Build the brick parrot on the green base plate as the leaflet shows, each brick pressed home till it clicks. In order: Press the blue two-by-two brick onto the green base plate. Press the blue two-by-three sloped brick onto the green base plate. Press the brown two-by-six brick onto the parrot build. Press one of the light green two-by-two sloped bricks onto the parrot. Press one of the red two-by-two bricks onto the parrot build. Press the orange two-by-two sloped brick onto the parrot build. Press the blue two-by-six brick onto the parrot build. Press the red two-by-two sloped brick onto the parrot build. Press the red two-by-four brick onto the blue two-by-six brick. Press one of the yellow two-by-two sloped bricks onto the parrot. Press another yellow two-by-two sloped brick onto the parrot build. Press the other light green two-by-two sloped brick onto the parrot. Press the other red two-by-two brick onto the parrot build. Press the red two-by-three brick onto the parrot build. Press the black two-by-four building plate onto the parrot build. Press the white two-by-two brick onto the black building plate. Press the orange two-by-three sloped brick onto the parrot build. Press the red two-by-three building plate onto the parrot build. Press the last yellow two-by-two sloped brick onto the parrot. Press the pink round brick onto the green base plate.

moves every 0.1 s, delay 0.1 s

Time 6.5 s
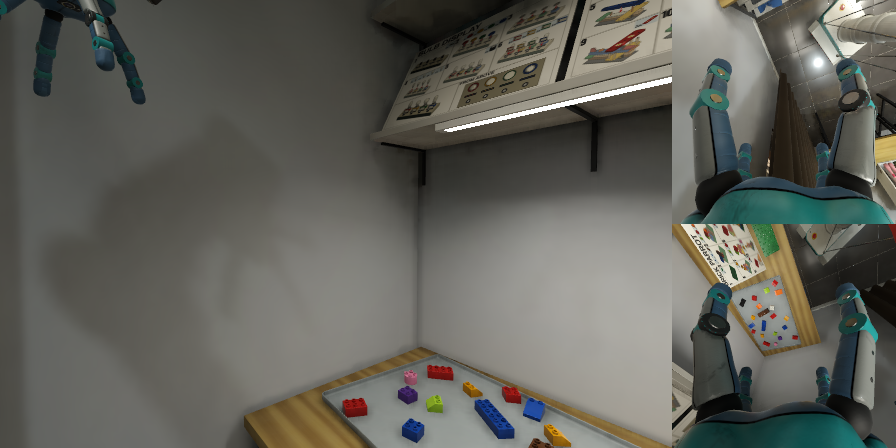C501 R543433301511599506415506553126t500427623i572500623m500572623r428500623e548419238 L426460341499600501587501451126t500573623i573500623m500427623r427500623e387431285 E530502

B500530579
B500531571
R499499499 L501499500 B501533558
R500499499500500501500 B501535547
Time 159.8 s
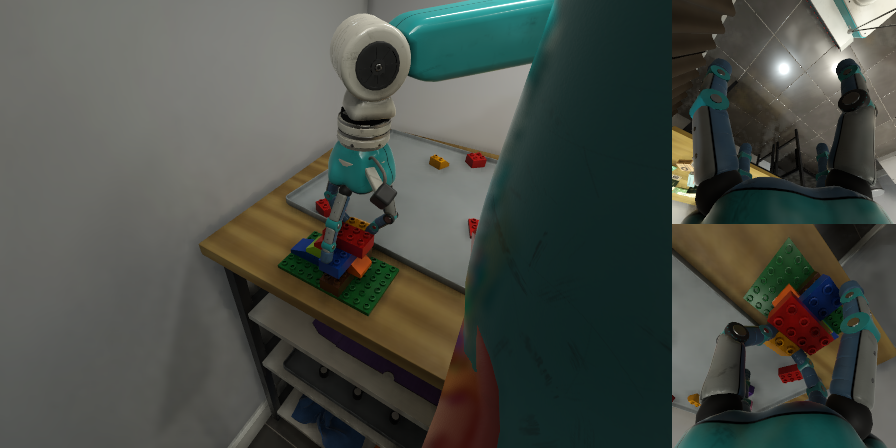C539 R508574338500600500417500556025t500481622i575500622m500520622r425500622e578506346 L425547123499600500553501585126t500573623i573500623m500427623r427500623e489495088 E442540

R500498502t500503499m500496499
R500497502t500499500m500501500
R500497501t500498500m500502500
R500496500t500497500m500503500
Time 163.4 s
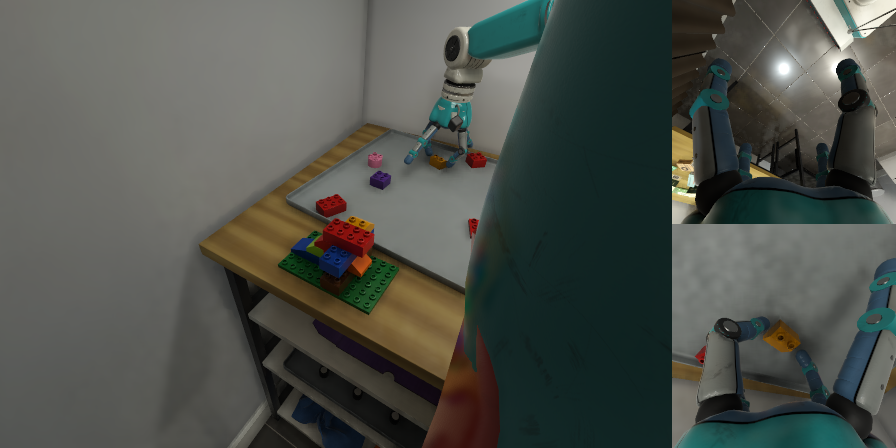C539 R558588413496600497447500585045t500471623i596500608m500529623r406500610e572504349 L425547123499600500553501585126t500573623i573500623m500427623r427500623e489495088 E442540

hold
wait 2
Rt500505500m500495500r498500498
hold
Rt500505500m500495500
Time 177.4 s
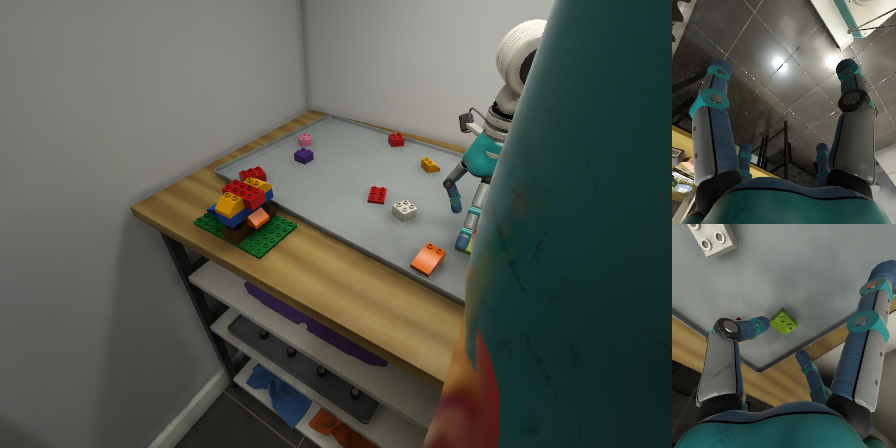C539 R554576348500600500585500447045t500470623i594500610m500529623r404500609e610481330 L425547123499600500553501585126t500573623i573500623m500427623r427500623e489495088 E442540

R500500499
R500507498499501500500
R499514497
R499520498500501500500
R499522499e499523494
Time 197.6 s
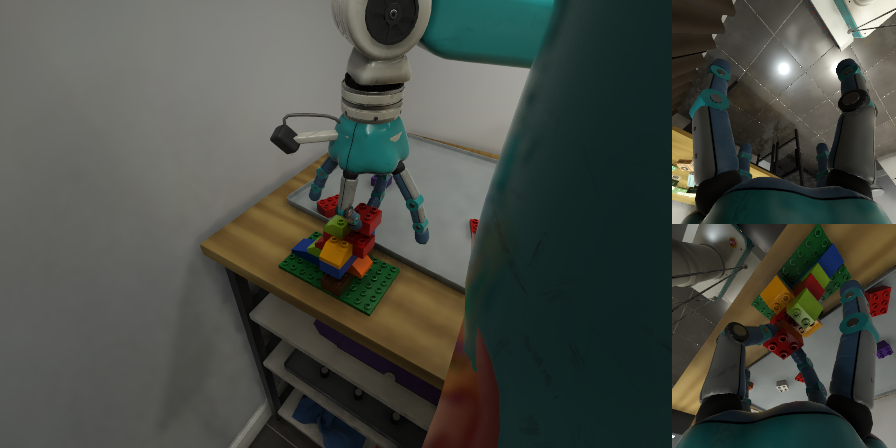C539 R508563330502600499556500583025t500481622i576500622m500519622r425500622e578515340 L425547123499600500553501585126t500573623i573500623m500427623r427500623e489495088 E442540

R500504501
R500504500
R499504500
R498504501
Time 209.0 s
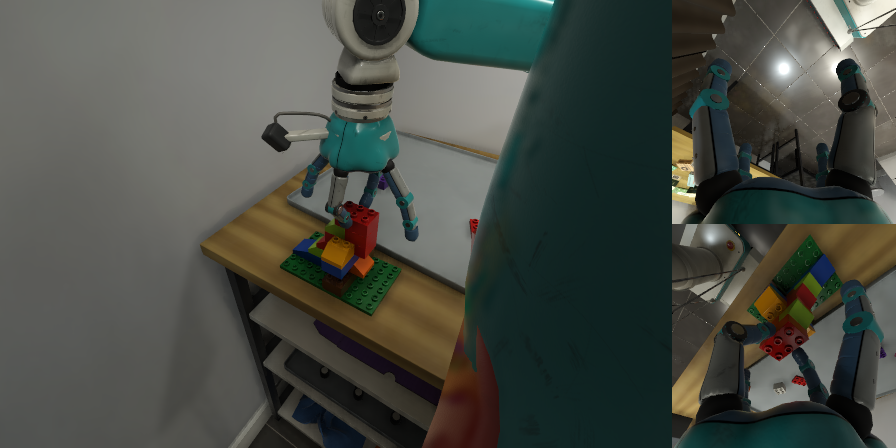C539 R506562332500600501555500583032t500478622i576500621m500524622r425500621e577514341 L426547123499600500553501585126t500573623i573500623m500427623r427500623e489495088 E442540

R500486500i514500492r486500492
R500486500t500497501i513500491m500503501r487500491
R500488500i510500493r491500494
R500493500t500499500r493500495
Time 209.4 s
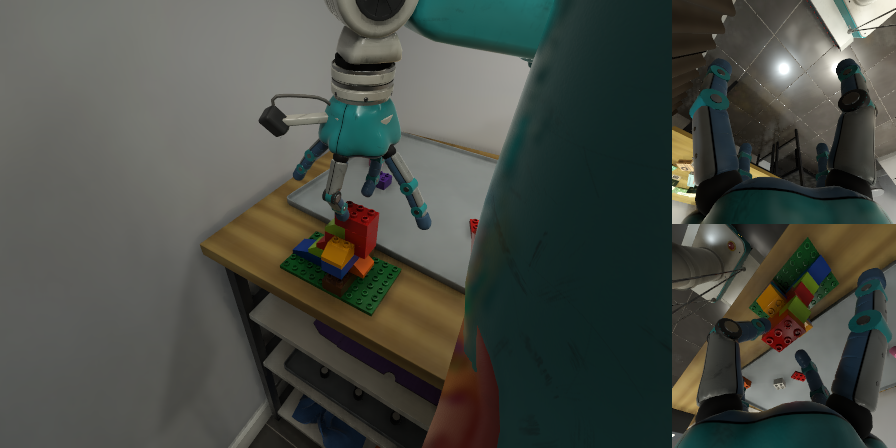C539 R506557332500600501555500583044t500472623i591500613m500529623r410500613e577513342 L426547123499600500553501585126t500573623i573500623m500427623r427500623e489495088 E442540

R500497500t500499500r496500497
Ri501500499
Rr499500499
hold
Rt500494502i502500498m500506502
Rt500480504m500520504
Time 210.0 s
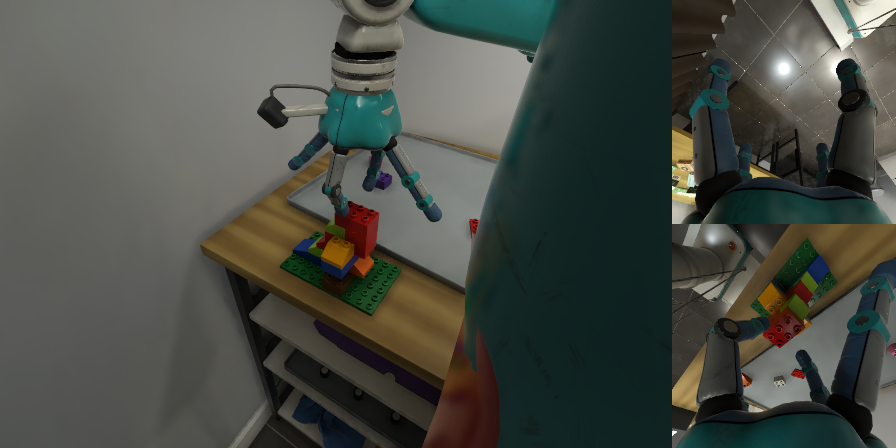C539 R506556332500600501555500583046t500470623i594500610m500530623r405500609e577513343 L426547123499600500553501585126t500573623i573500623m500427623r427500623e489495088 E442540

Rt500466502m500534502
Rt500468499m500536498
Rt500475496
hold
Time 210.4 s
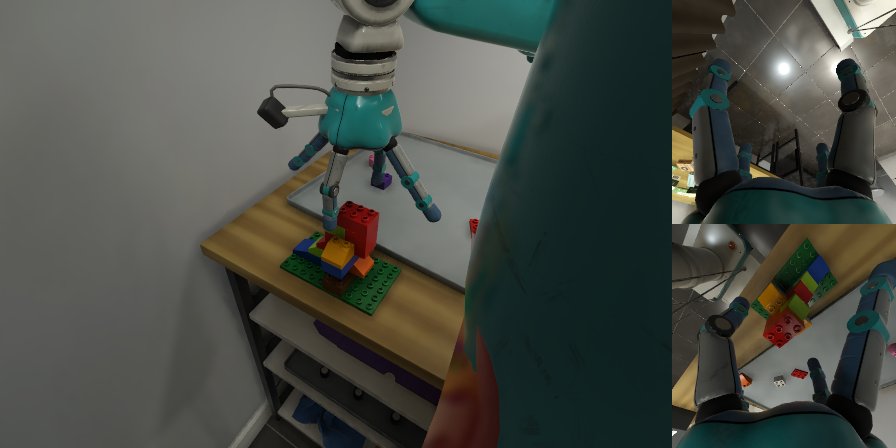C539 R506556332500600501555500583115t500436626i595500610m500564626r405500610e577513343 L426547123499600500553501585126t500573623i573500623m500427623r427500623e489495088 E442540

Rm500505498
hold
R501497501500499500500t500505500i502500498m500497500
R503491503500498500500t500513500m500488500e502486508
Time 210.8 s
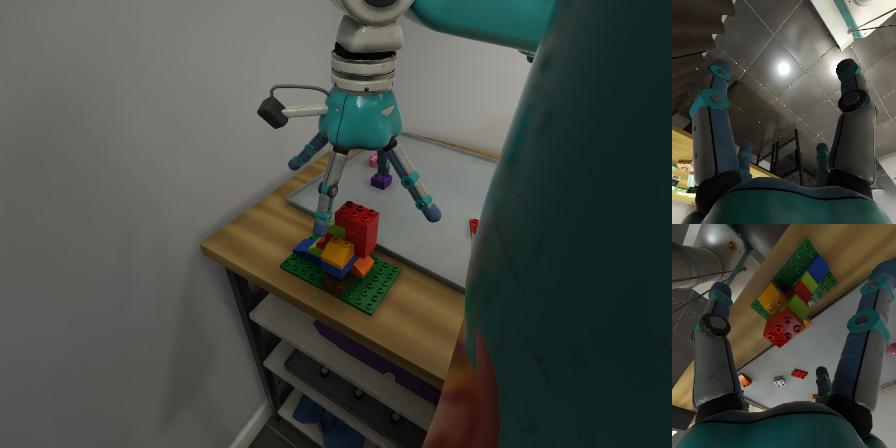C539 R506556332500600501555500583126t500427623i595500610m500572623r405500610e577513343 L426547123499600500553501585126t500573623i573500623m500427623r427500623e489495088 E442540

R508485508500495500500e508472513
R519486522500486500500t500510499m500490499e523460510
R532490536500478500500t500507499m500490499e537453502
R541492544500473500500t500506500m500489500e542456492
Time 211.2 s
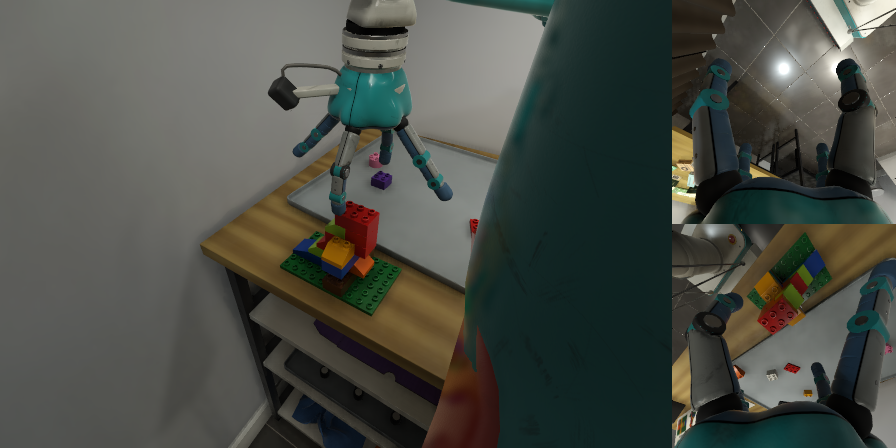C539 R512552339500600501542499591104t500441623i595500610m500558623r405500610e586497346 L426547123499600500553501585126t500573623i573500623m500427623r427500623e490495088 E442540

R544494547500470500500t500505500m500488500e539460487
R547498546500467500500t500506500m500488498e536465483
R551503540500466500500t500507500m500488495e533474479
R557510530500465500500t500508500m500488491
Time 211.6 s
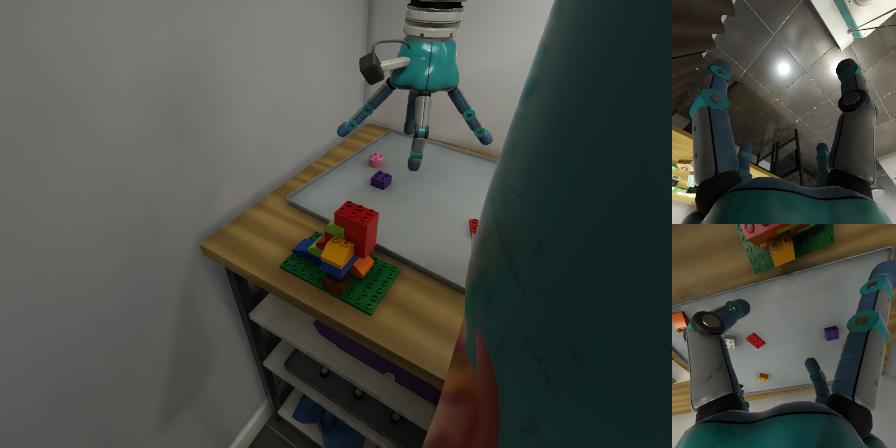C539 R531550358499600500498500600082t500449623i595500610m500544622r405500610e602482339 L426547123499600500553501585126t500573623i573500623m500427623r427500623e489495088 E442540

R560517520501465499500t500508500m500487490
R562521514501466499500t500508498m500488493
R562522512501466499500t500509494m500496496
R562522512501465500500t500510491m500497498e520502472
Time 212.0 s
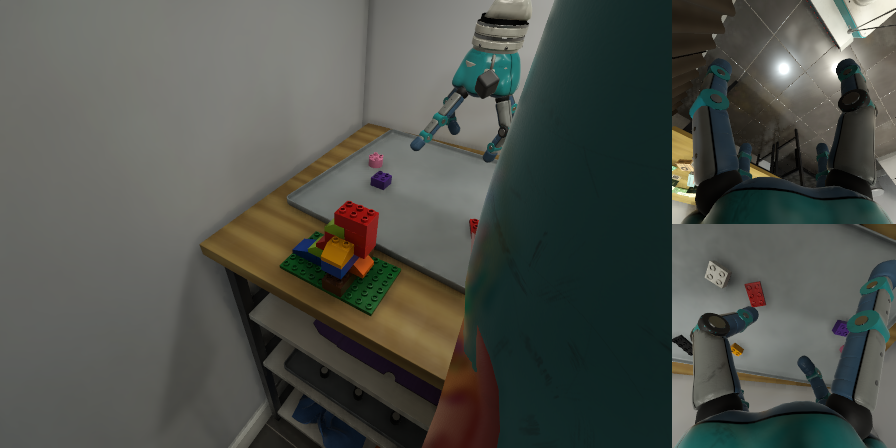C539 R557558367500600500451500587057t500459622i595500610m500529612r405500610e614479327 L425547123499600500553501585126t500573623i573500623m500427623r427500623e489495088 E442540

R562522512501465500500t500511490m500497499e517515470
R561523511500466499500t500510493m500497500e513515474
R561523510500466499500t500505500i501500499m500494498r499500499
R558522510501467499500t500495503i502500498m500499500
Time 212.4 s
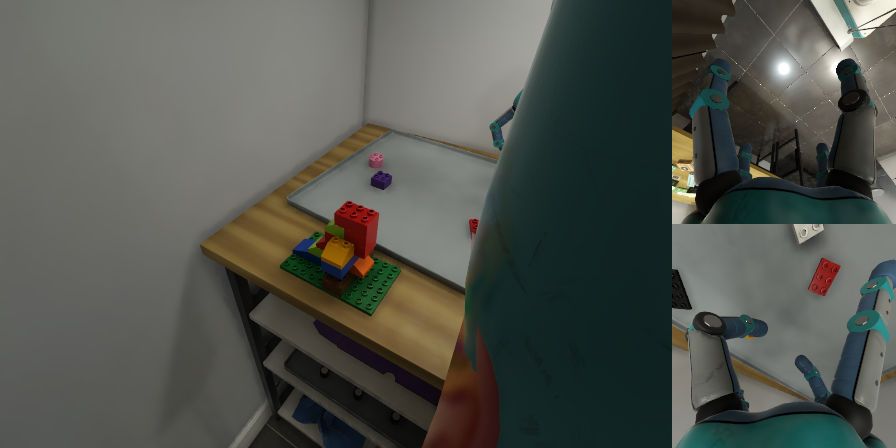C539 R583568372500600500415500552040t500472611i595500610m500526611r405500610e619484316 L425547123499600500553501585126t500573623i573500623m500427623r427500623e489495088 E442540

R554520510501469500500t500499499
R547516509500474500500t500501497i502500498
R538513507500479499500t500504498m500501501
R527510505501483499500t500503499
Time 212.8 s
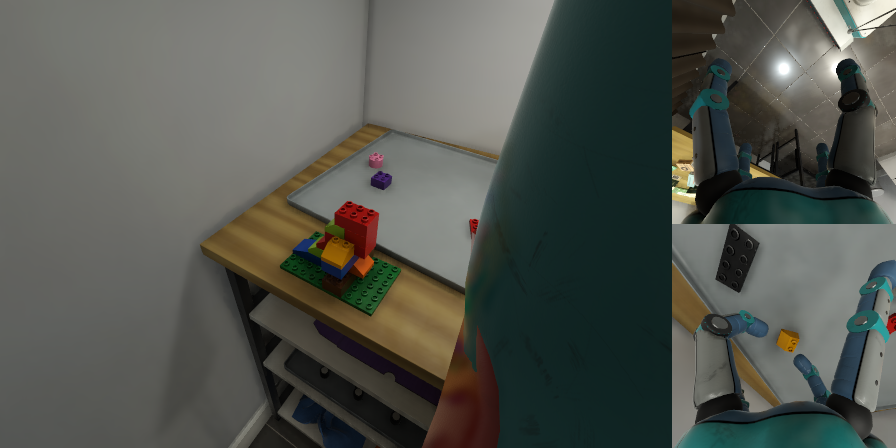C539 R605576375500600499401500514040t500471611i594500610m500525611r405500610e619487315 L425547123499600500553501585126t500573623i573500623m500427623r427500623e489495088 E442540

R519507504501488500500t500503499m500498499
R511503502500494500500t500502500i503500497m500501500r498500498
R504500500500498499500t500501500m500501500
hold
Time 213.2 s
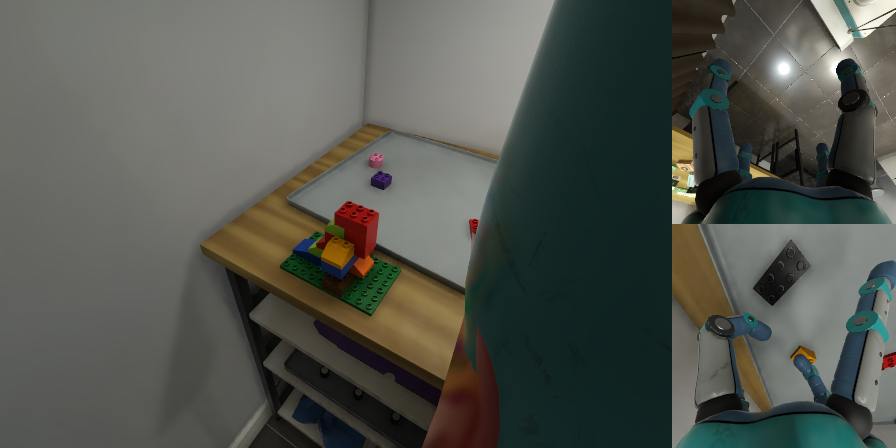C539 R613579377500600500400500499037t500474611i594500610m500525611r405500610e619489315 L425547123499600500553501585126t500573623i573500623m500427623r427500623e489495088 E442540

Ri502500498
B499500500
B491500500
R500499500 B478500500
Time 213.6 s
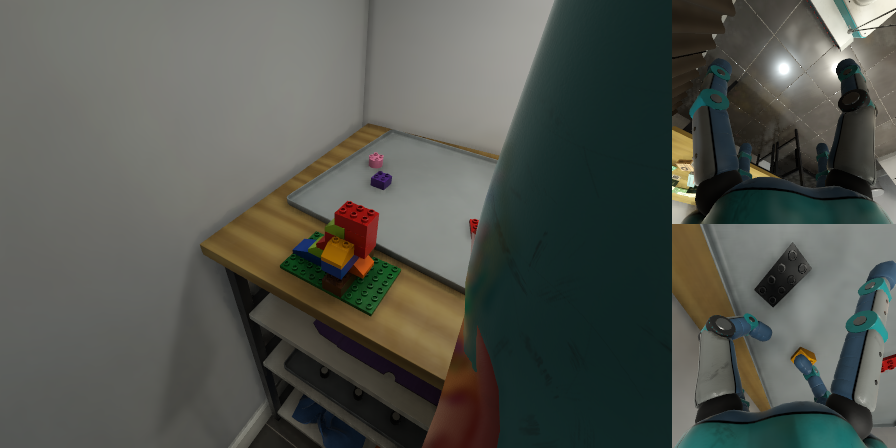C539 R613579377501600500400501499038t500475611i594500611m500526611r406500610e620489314 L426547123499600499553501585126t500573623i573500623m500427623r427500623e491495087 E442540

Ri502500498 B471500500
B474500499
B486500499
Ri502500498
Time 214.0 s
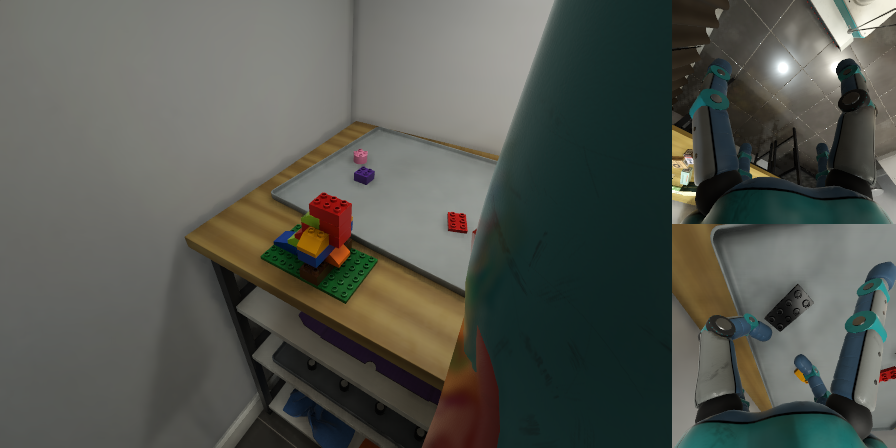C539 R612579377500600500400500499038t500475611i593500612m500526611r406500610e618489316 L425547123499600500553501585126t500573623i573500623m500427623r427500623e488495089 E442540

hold
Ri502500498
Ri504500496
hold
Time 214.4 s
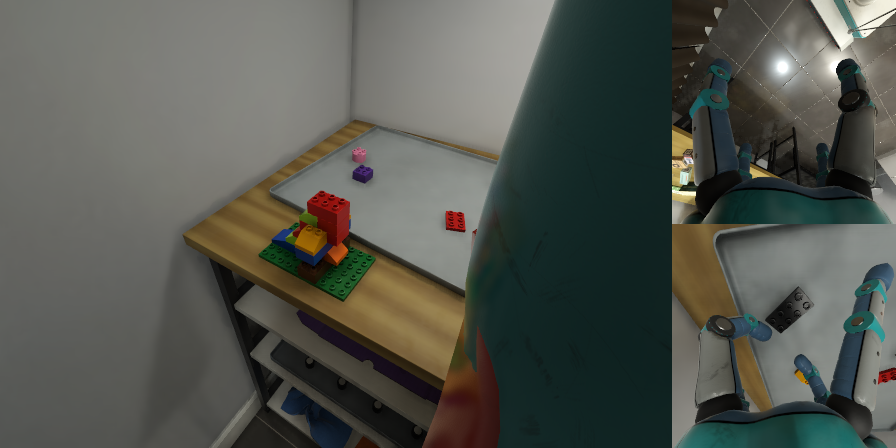C539 R613579377500600500400500499038t500475611i592500613m500526611r406500610e619489315 L425547123499600500553501585126t500573623i573500623m500427623r427500623e489495088 E442540

hold
hold
hold
hold
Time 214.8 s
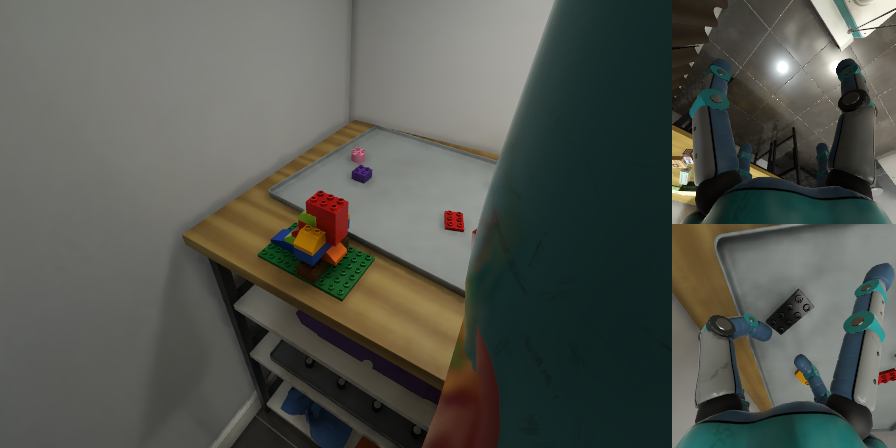C539 R613579377501600500400501499038t500475611i592500612m500526611r406500610e619489315 L426547123499600500553501585126t500573623i573500623m500427623r427500623e490495088 E442540

R501507498500501500500 B500500500
R501515497
R501521497500501500500
R501522499
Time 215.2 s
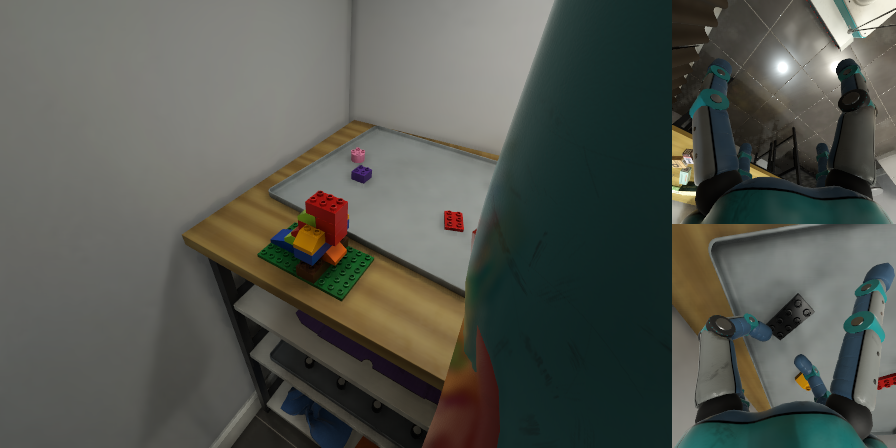C539 R613583376501600500400501500038t500475611i592500612m500526611r406500610e618493315 L425547123499600500553501585126t500573623i573500623m500427623r427500623e489495088 E442540

R500518500
R500512500
R500506500
hold
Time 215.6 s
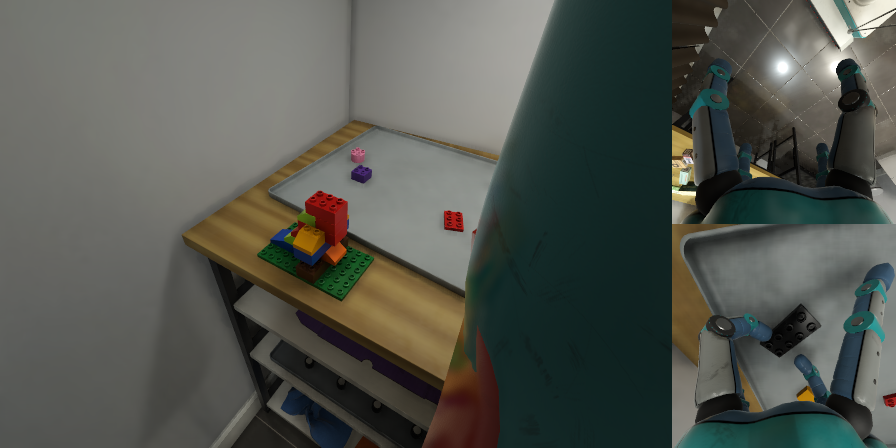C539 R613591376500600500400500500038t500475611i592500612m500526611r406500610e616498315 L425547123499600500553501585126t500573623i573500623m500427623r427500623e489495088 E442540

hold
R500499500
hold
hold
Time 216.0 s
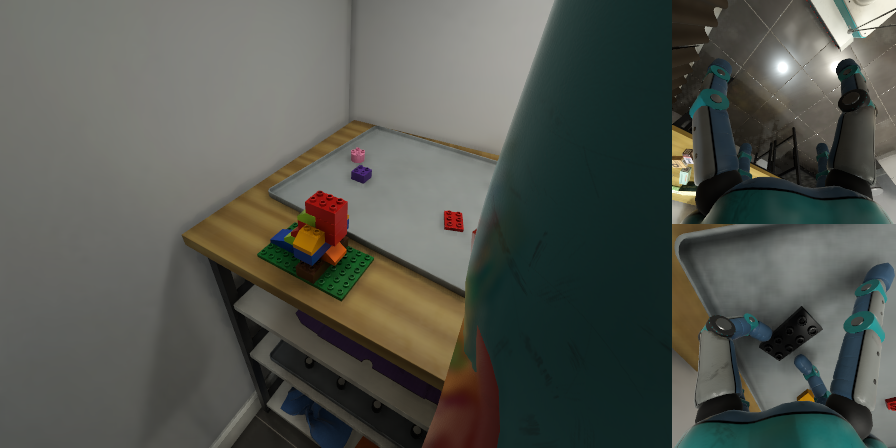C539 R613591376501600500400501500038t500475611i592500612m500526611r406500610e615498315 L425547123499600500553501585126t500573623i573500623m500427623r427500623e489495088 E442540

Rt500505500m500495500
hold
Rm500495500
Rt500503500m500495500
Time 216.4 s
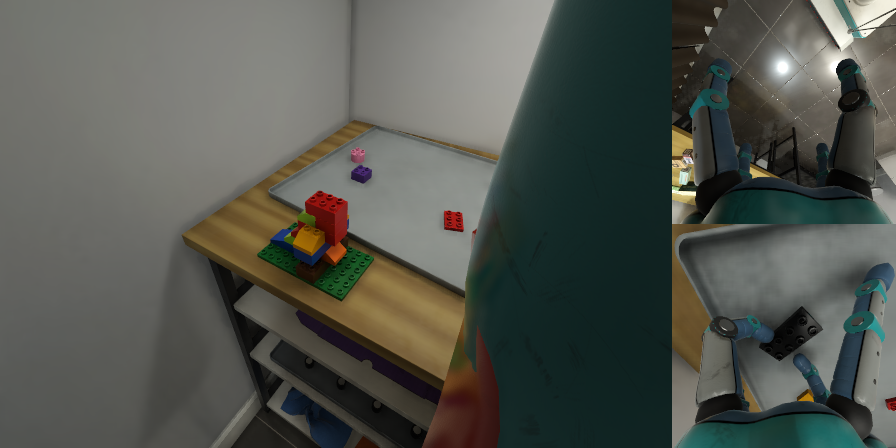C539 R613591376500600500400500500030t500479611i592500612m500522611r406500610e615498315 L425547123499600500553501585126t500573623i573500623m500427623r427500623e489495088 E442540

Rt500503500m500495500
Rt500503500m500495500
Rt500503500m500495500
Rt500504500m500495500
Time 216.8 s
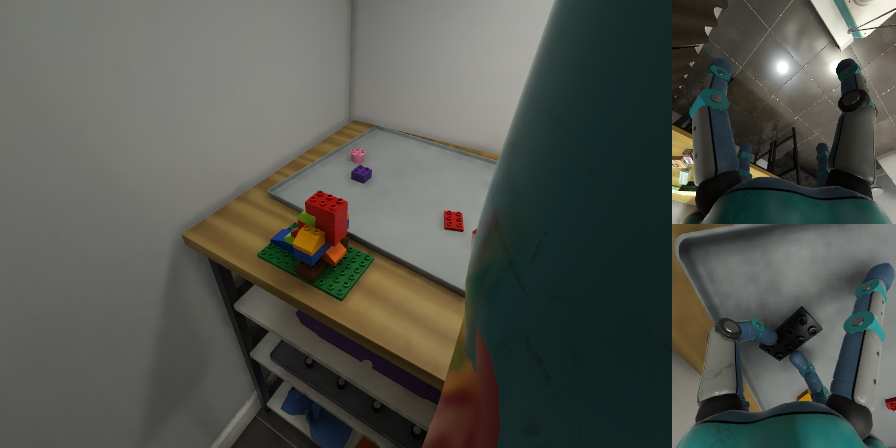C539 R613591376500600500400500500021t500482611i592500612m500517611r406500610e615498315 L425547123499600500553501585126t500573623i573500623m500427623r427500623e489495088 E442540

Rt500499500m500499500
Rt500503497i503500497m500494496r499500499
R500494500i502500498r501500500
R500483500t500505497i501500499m500493496
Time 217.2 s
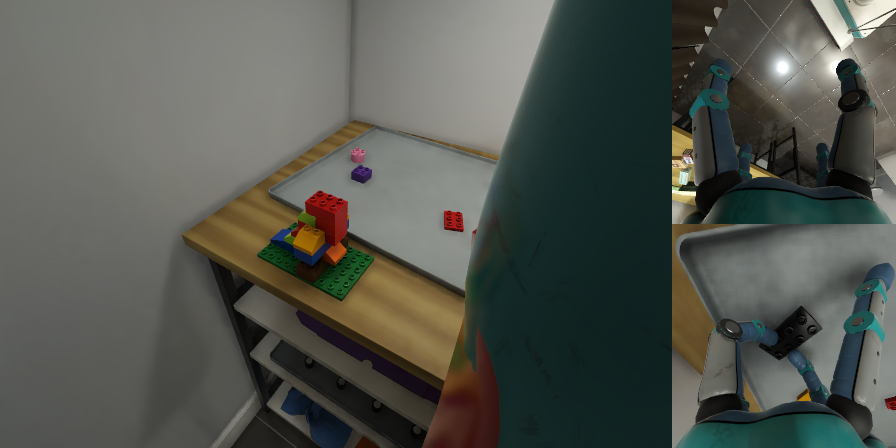C539 R613591376500600500400500500020t500482611i592500612m500516611r406500610e616497315 L425547123499600500553501585126t500573623i573500623m500427623r427500623e489495088 E442540

R496469499i501500499m500492496r501500500
R488455496500498500500t500506497i501500499m500491495r499500500
R472453491500493500500i501500499m500490494r499500499e513472490
R453463485499488501500t500507496e508494486
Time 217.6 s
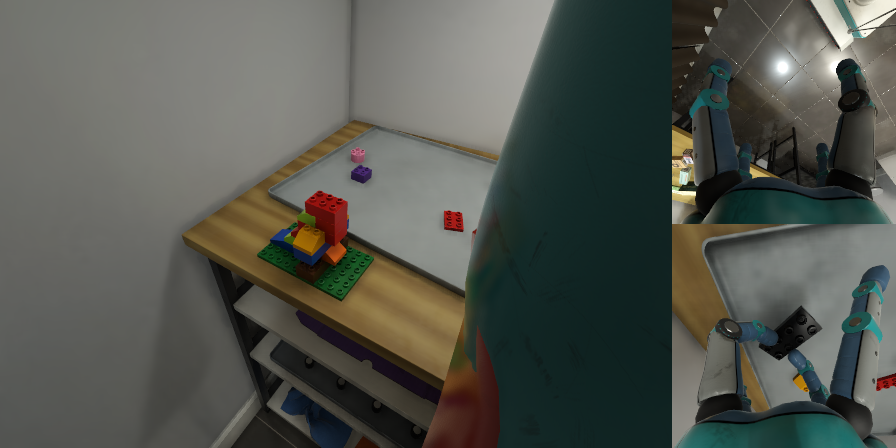C539 R610576374501600500400501497020t500482611i590500614m500516611r409500613e621486312 L425547123499600499553501585126t500573623i573500623m500427623r427500623e489495088 E442540

R441472481499486501500m500489493r501500501e503517483
R438476481500486500500t500508495i502500499m500488492r503500502e498524489
R437477481500485500500e495514502
R437478481500485500500t500510494i501500499m500486491r502500501e493503514
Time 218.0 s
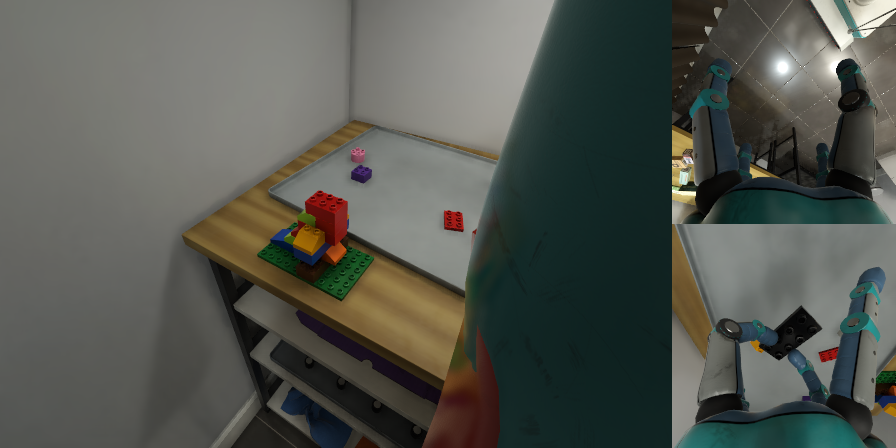C539 R585564367500600500403500477020t500482611i589500615m500516611r411500614e621492308 L425547123499600500553501585126t500573623i573500623m500427623r427500623e489495088 E442540

R437478481500485500500m500485490r503500502
R436477480500485501500t500511493i498500501m500485489r504500503
R436477480499485501500i497500502m500484488r505500503
R437478480499485500500t500511492i496500503m500483488r503500502
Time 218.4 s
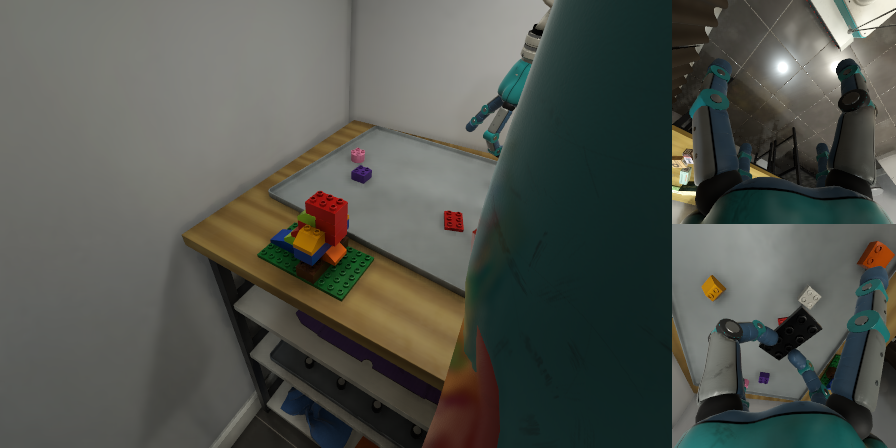C539 R557555358500600501410500456020t500483612i588500615m500516612r414500617e615491320 L425547123499600500553501585126t500573623i573500623m500427623r427500623e489495088 E442540

R436480481499484500500t500512491i495500503m500482487
R435483480500484501500m500481486r502500501
R438489481500485501500e454507542
R441496481500486500500t500514490i497500502m500480485r502500501e448516537
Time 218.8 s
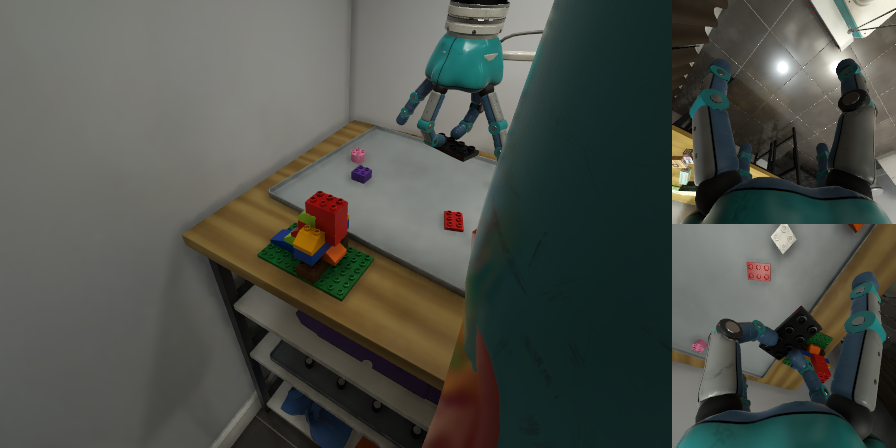C539 R530548349500600501423500436020t500483612i583500618m500516612r417500619e598491339 L426547123499600500553501585126t500573623i573500623m500427623r427500623e489495088 E442540

R442501482499486500500i496500502m500480484r503500501e444520532
R442504483499487501500t500515489m500479483e442523524
R446506484500488501500m500478482r503500501
R459512487500490501500t500515488i498500501r502500501
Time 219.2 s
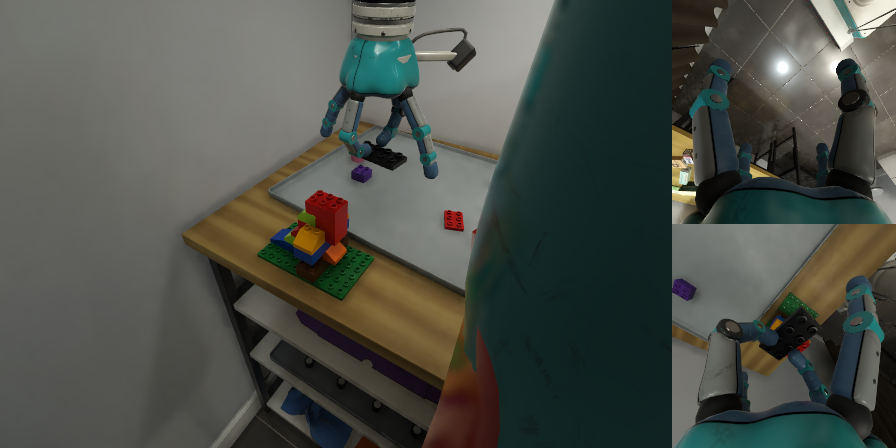C539 R505549342500600500437500423020t500483612i579500620m500516612r421500620e574501350 L426547123499600500553501585126t500573623i573500623m500427623r427500623e490495088 E442540

R474518492500493501500t500516488i498500501m500477481r502500501
R489517496
R497513499t500516487i497500501r502500501
R500507500
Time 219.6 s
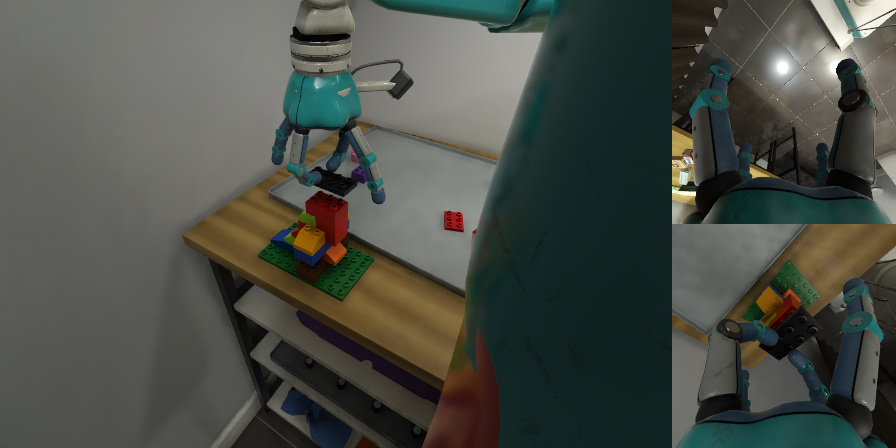C539 R496556339500600500443500418020t500483612i578500621m500516612r423500621e567507350 L426547123499600500553501585126t500573623i573500623m500427623r427500623e489495088 E442540

R500502500
hold
R501500500
hold
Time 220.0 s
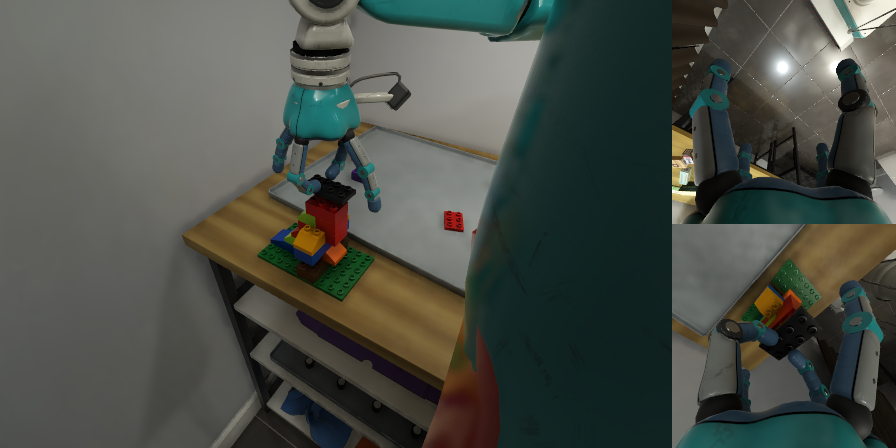C539 R496558339500600500443500418020t500483612i575500622m500516612r424500621e567508349 L426547123499600500553501585126t500573623i573500623m500427623r427500623e489495088 E442540

hold
hold
R500500499
R501502498500499499500
R502503497501498499500
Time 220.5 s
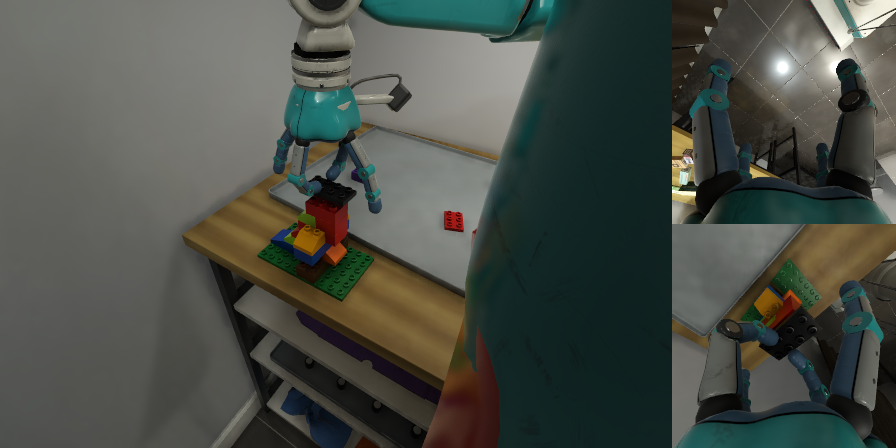C539 R496558339500600500444500417020t500483612i575500622m500516612r424500621e567508349 L425547123499600500553501585126t500573623i573500623m500427623r427500623e489495088 E442540

R502503497501498499500
R502503497
R501502499500500499500
R501502500
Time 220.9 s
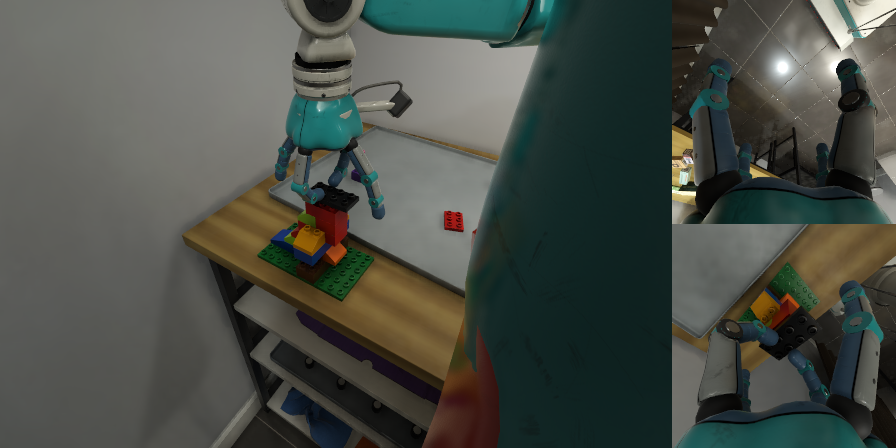C539 R497560338501600501445502416020t500483612i575500622m500516612r424500621e567508349 L425547123499600500553501585126t500573623i573500623m500427623r427500623e489495088 E442540

R500502500
R500503500
R500504500
R500506500
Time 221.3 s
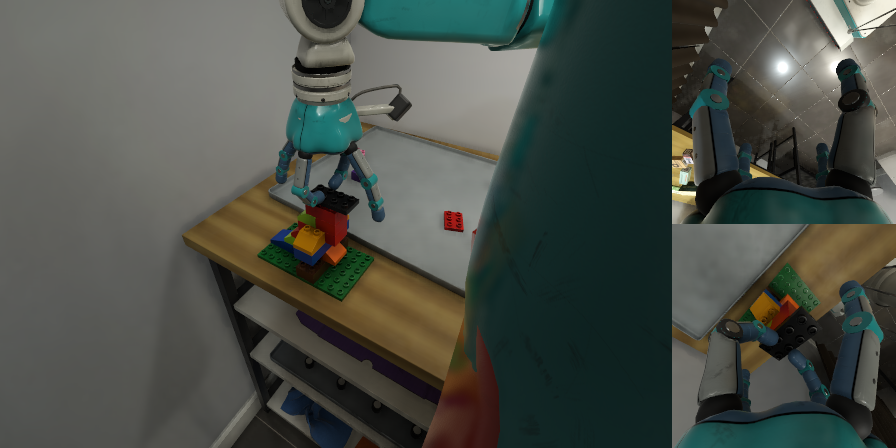C539 R497561338501600501445502416020t500483612i575500622m500516611r424500621e567509349 L425547123499600500553501585126t500573623i573500623m500427623r427500623e489495088 E442540

R501508500
R501510500
R501511500
R501511500
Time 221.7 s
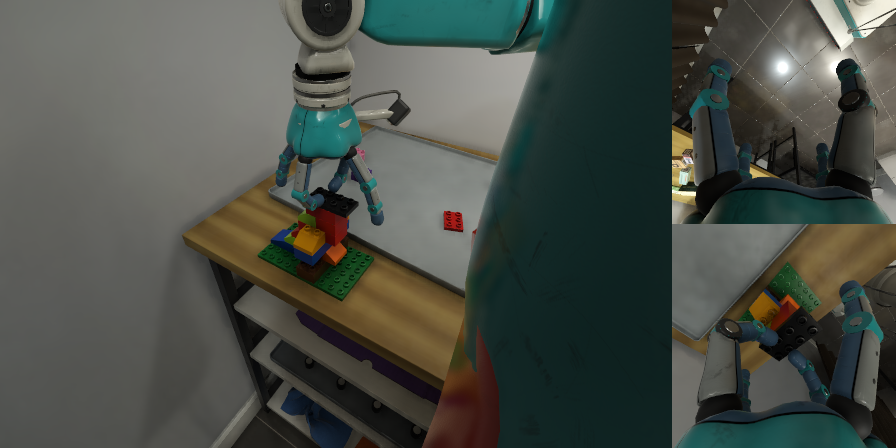C539 R496562338501600502445502416020t500482610i575500622m500516610r424500621e567509349 L425547123499600500553501585126t500573623i573500623m500427623r427500623e489495088 E442540

R501513500
R501515500
R501516500t500516491m500477484
R499500501500500500500
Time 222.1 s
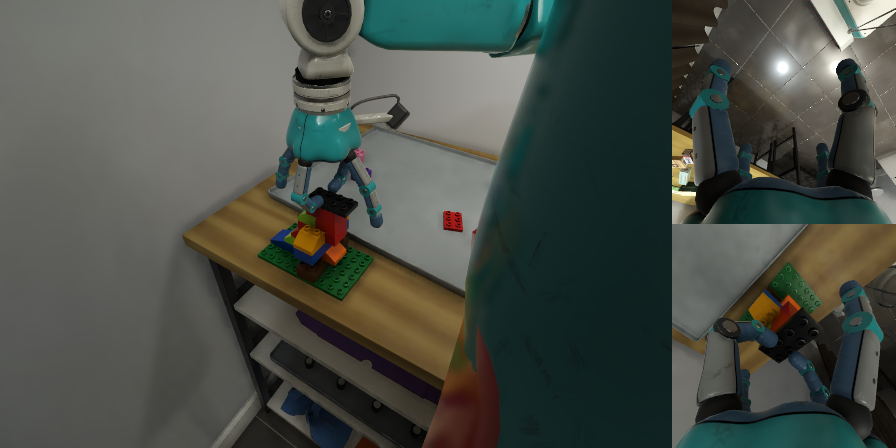C539 R496563338501600502445502416021t500482608i575500622m500517609r424500621e567510349 L425547123499600500553501585126t500573623i573500623m500427623r427500623e489495089 E442540

R500499501
R500501500499500500500
Rt500515489m500476481
hold
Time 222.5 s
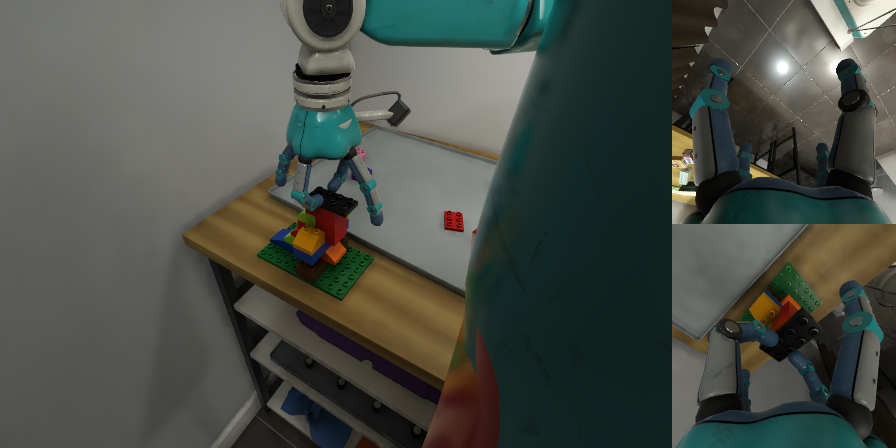C539 R496562338501600502445502416020t500483610i575500622m500516611r424500621e567509349 L425547123499600500553501585126t500573623i573500623m500427623r427500623e489495088 E442540

hold
R501501499t500513492m500480486
Rt500505497m500491495
R502500499t500499500m500501500
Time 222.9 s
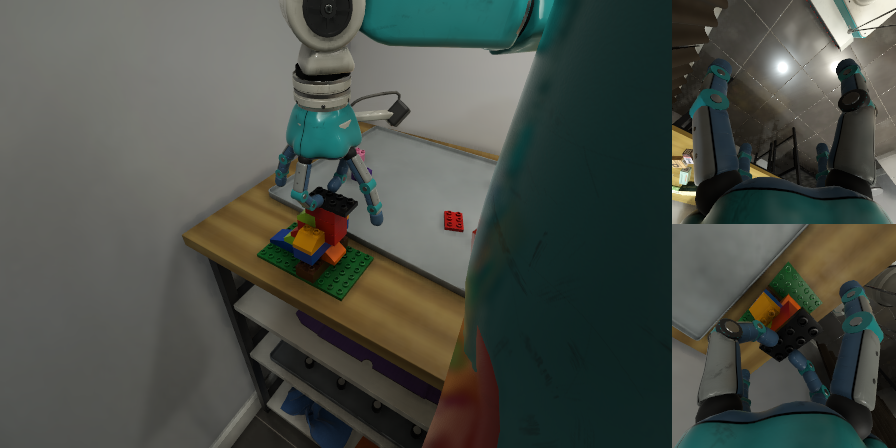C539 R496562338501600502445502416020t500483611i575500622m500516611r424500621e567509348 L426547123499600500553501585126t500573623i573500623m500427623r427500623e489495088 E442540

Rt500498500m500502500
R501499499500500499500t500496500m500504500
Rt500495500m500505500
R500497500t500489500i509500496m500512500r491500495
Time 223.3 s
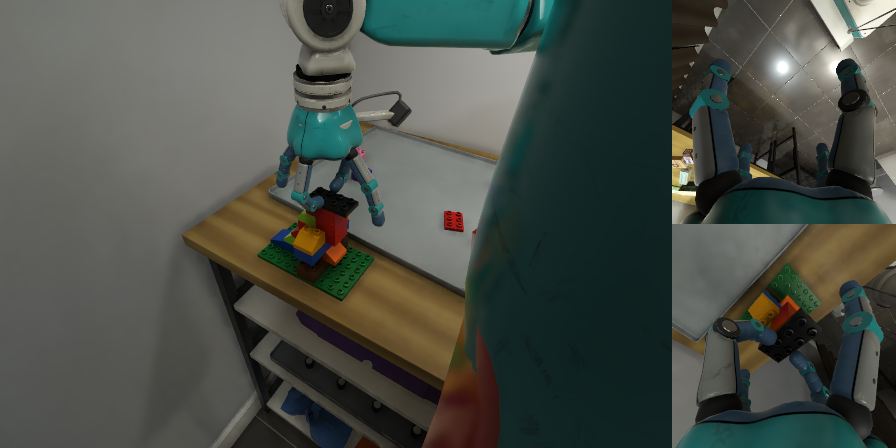C539 R497562338502600501445502416027t500479611i575500622m500520611r424500621e567509348 L426547123499600500553501585126t500573623i573500623m500427623r427500623e489495088 E442540

R500495500t500492500i512500494r486500492
R500490501t500494501i514500492
R500485500i511500492r491500494
R500484500i509500493r493500494
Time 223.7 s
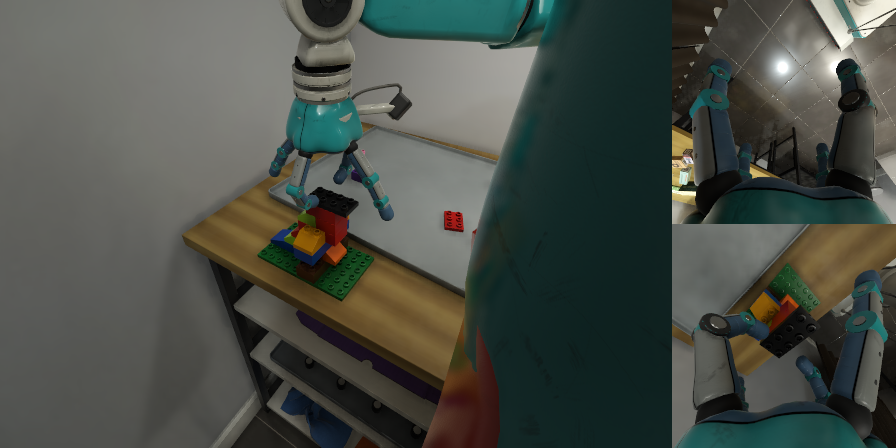C539 R497559338502600501445502416045t500470611i589500614m500529611r411500614e567508349 L425547123499600500553501585126t500573623i573500623m500427623r427500623e489495088 E442540

R500487500i506500495r494500495
R500493500i504500497
Rr498500499
Ri501500499r499500499
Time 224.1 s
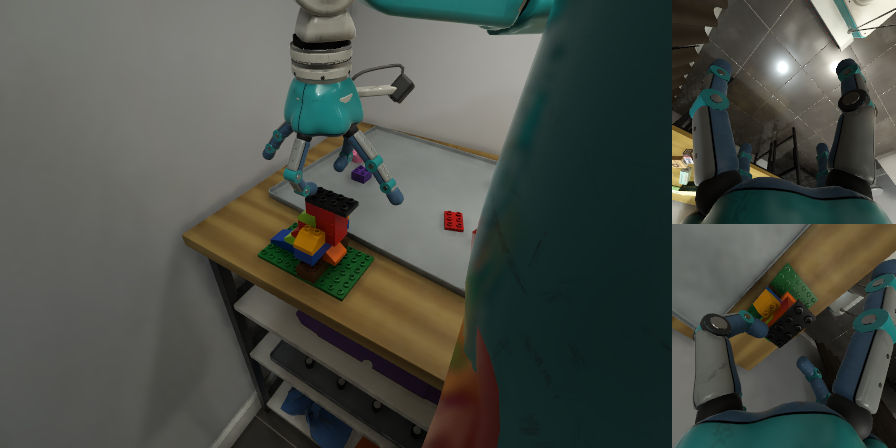C539 R497556338502600502445502416046t500470612i596500609m500530611r405500609e567506350 L425547123499600500553501585126t500573623i573500623m500427623r427500623e489495088 E442540

Rr499500499
hold
Rt500495504i502500498m500505505
Rt500485510m500518512
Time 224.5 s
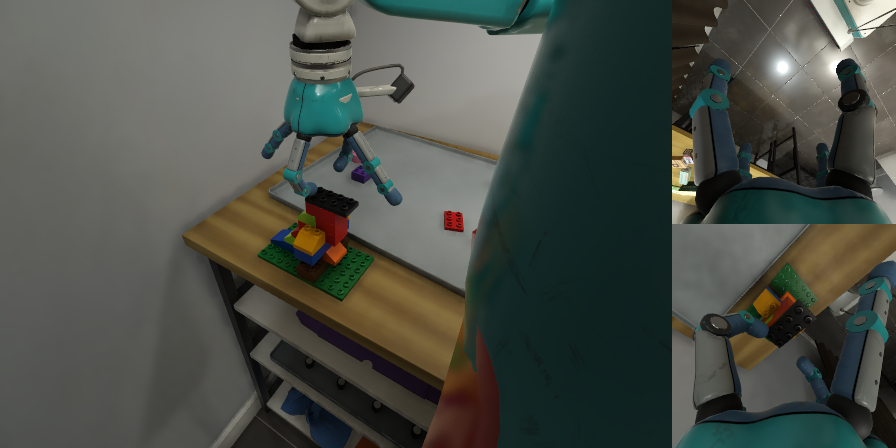C539 R497556338502600501445502416048t500469613i594500611m500531612r404500608e567506350 L426547123499600500553501585126t500573623i573500623m500427623r427500623e489495088 E442540

Rt500470512m500533512
Rt500464507m500536506
Ri503500497m500525501
Rt500486499
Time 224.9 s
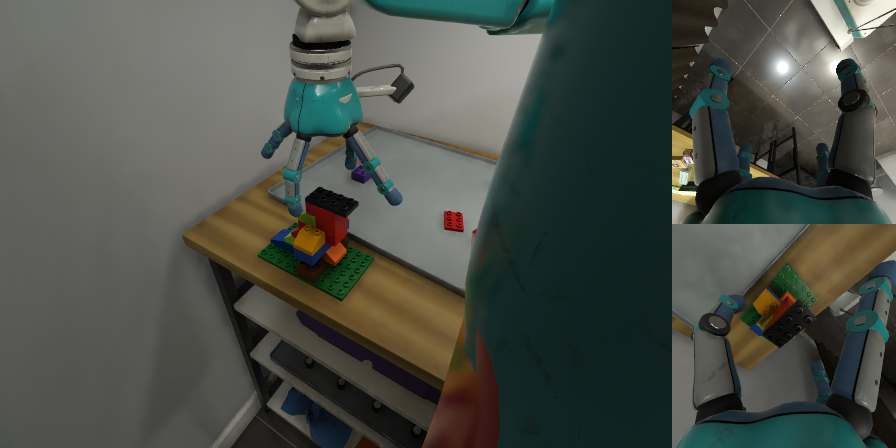C539 R497556338502600501445502416123t500432624i594500610m500569624r404500608e567506350 L426547123499600500553501585126t500573623i573500623m500427623r427500623e489495088 E442540

Rt500495499
Rm500501500
R501497500500501500500t500504500i502500498m500496500
R504490501500504500500t500512500m500488500
